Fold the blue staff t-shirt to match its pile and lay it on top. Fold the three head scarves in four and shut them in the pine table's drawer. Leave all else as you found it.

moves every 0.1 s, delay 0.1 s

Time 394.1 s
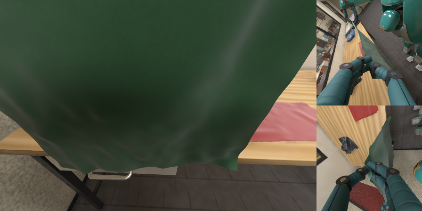C535 R535465280463579550471541414000t500493646i512504648m488504648e624452258 L444465280586551506466566433000t500503646i512498647m488495647e366439207 E500535

hold
hold
hold
hold
hold
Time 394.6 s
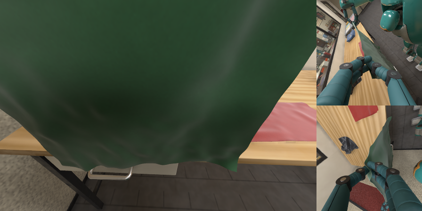C535 R535465280463579550471541414000t500493646i512504648m488504648e624452258 L444465280586551506466566433000t500503646i512498647m488495647e366439207 E500535

hold
hold
hold
hold
hold
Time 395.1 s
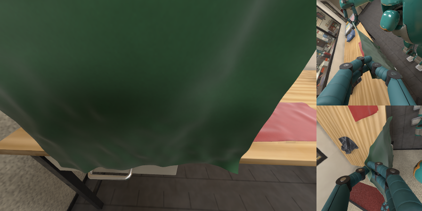C535 R535465280463579550471541414000t500493646i512504648m488504648e624452258 L444465280586551506466566433000t500503646i512498647m488495647e366439207 E500535

hold
hold
hold
hold
R500502500499498501500 L500502500
R500504500497496502500 L500505500
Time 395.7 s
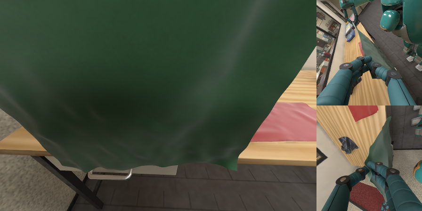C535 R535465280463579549472541413000t500493646i512504648m488504648e624452258 L444465280586551506466566433000t500503646i512498647m488495647e366439207 E500535

R500509500495493503500 L500510499500499499500
R500514501493491503500 L500515499
R500518501493491502500 L500519499500499500500
R500521501495492502500 L500521500500498500500
R500523501496494501500 L500523501
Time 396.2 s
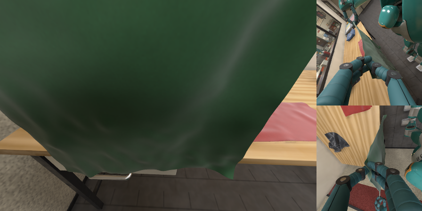C535 R535473280454581535483531406000t500493646i512504648m488504648e627461256 L444472279586550508468566432000t500503646i512498647m488495647e366439206 E500535

R500523502496496500500 L500523503500499500500
R500517508498498499500 L500519507500498500500
R500511514500500497500 L499512513500496501500
R499506518502501496500 L499506519500496501500
R499502522503503497500 L500503522500497500500
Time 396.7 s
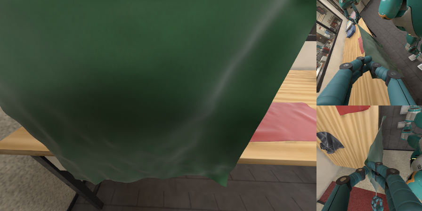C535 R535482285454584530488527405000t500493646i512504647m488504648e627469255 L444482284586550512471566431000t500503646i512498647m488495647e366440208 E500535

R500500524504504497500 L500501524501497500500
R500500524504503497500 L500500524501497500500
R499500523503503497500 L500500524500497500500
R499501524503503497500 L500501524500496500500
R500502524503503497500 L500502524e503502518
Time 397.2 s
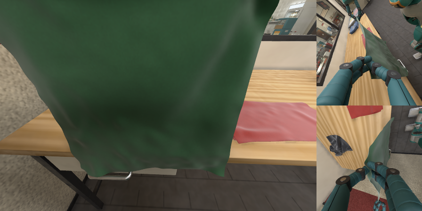C535 R535483298461584537485534407000t500493646i512504647m488504648e623469261 L444482297585550517475566429000t500503646i512498647m488495647e365443218 E500535

R500503523503503497500 L500503524500497500500
R499505523502502497500 L500505523500497501500
R499507523501501497500 L500508522500497501500
R499509522501501497500 L500509522
R500510521501502497500 L500511521500498501500
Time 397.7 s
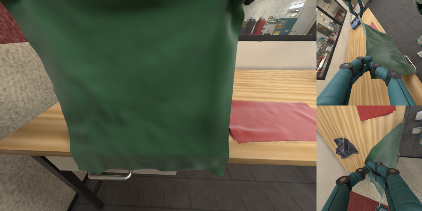C535 R535486311467585541483538409000t500493646i512504647m488504648e618470266 L444485310584551521478566428000t500503646i512498647m488495647e367445229 E500535

R500511520501502497500 L500512521500497501500
R500512520502501497500 L500513520
R499513520502501497500 L500514519500498501500
R499514520501501497500 L500514520500497501500
R499514520501501497500 L500513520
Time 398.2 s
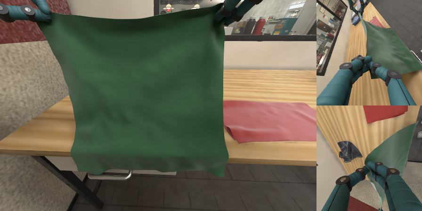C535 R535493322474586544483541410000t500493646i512504647m488504648e614472270 L444492322582552524479565427000t500503646i512498647m488495647e369449238 E500535

R500514520501501497500 L500514519500498500500
R500513519501501497500 L500514519500497501500
R500513519501501498500 L500513520
R499513520501501498500 L500513520500498501500
R499513520502500499500 L500514520
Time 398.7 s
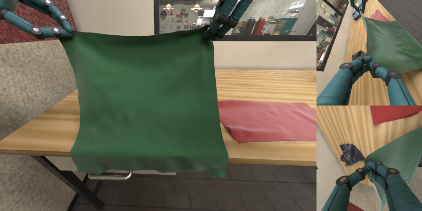C535 R535500333479587545484542411000t500493646i512504647m488504648e609475273 L444500333581553527482565426000t500503646i512498647m488495647e372453247 E500535

R500512520502499499500 L500513520500499502500
R500514520502499499500 L500513520500498502500
R500514520 L500513520
R500514519501499499500 L500515519500498501500
R499514519502499499500 L500514519501498502500
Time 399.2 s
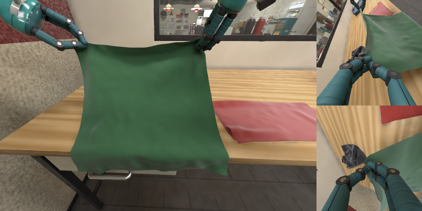C535 R535508345480586547486545412000t500493646i512504647m488504648e605479275 L444507344579555528482565426000t500503646i512498647m488495647e378458256 E500535

R500514519502499499500 L500515519
R500514519502499499500 L500515519500499502500
R500514518 L500514518500499502500
R500511514501500499500 L500510514
R500507509 L500507509500499501500
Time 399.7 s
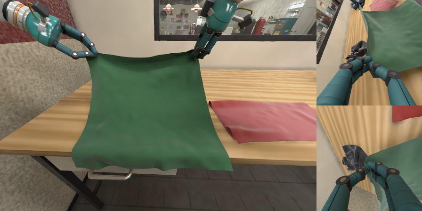C535 R535516355481585549489547413000t500493646i512504647m488504648e600482278 L444516355576557530481564426000t500503646i512498647m488495647e385465266 E500535

R499502504501500500500 L500503504
R500501501 L500501501
hold
R500500500
hold
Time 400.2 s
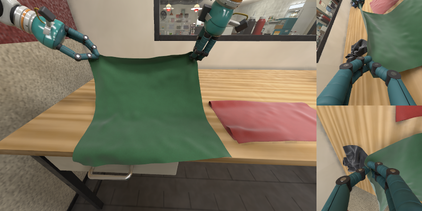C535 R535517357481585549489548413000t500493646i512504647m488504648e600483278 L444517356576558531481564426000t500503646i512498647m488495647e386465267 E500535

hold
hold
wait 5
R500500501 L500499502
R500500502 L500499504501499500500
R500500503 L501498506
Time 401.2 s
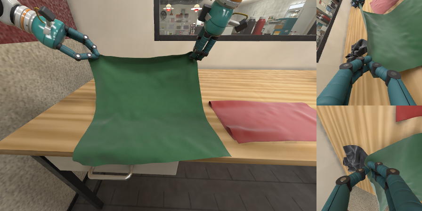C535 R534517357481585550489548413000t500493646i512504647m488504648e600482278 L444516357576558531481564426000t500503646i512498647m488495647e386465267 E500535

R500500503 L500497507501498500500
R500500504 L500496508502498501500
R500500504 L500496509502498501500
R500500504 L501496509501498500500
R500500504 L501497508501498500500
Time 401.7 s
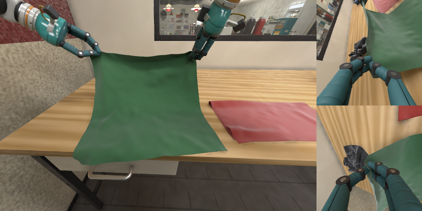C535 R534517359481585549489548413000t500493646i512504647m488504648e598482279 L444515361574557535483566427000t500503646i512498647m488495647e388465268 E500535

R500500504 L500496508502498501500
R500500504 L500496509502498501500
R500500503 L500497507
R500500502 L500499504501499500500
L500499502
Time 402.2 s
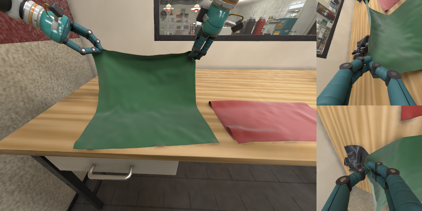C535 R534517361481585549489548413000t500493646i512504647m488504648e597482279 L444513365573557539485568428000t500503646i512498647m488495647e390465270 E500535

hold
hold
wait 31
R501501499 L500502497500501501500
R501503497501499500500 L500505493
R502506493 L501508488501503501500
